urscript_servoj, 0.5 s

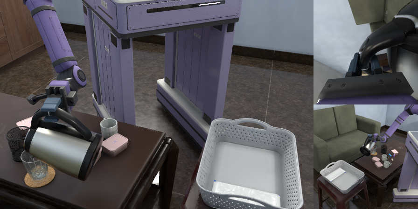R joints 90 93 35 96 127 63 64, 661 -603 741, 87 -49 -3, -1 4 -100, 24. Camera 1428 -634 1213, -77 36 -53, 42 91 0
servoj([1.5661, 1.6307, 0.6152, 1.6755, 2.2223, 1.1062, 1.1152])
rq_move(190)

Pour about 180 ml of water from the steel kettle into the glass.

servoj([1.5805, 1.6266, 0.6236, 1.6789, 2.2128, 1.0921, 1.1610])
rq_move(255)
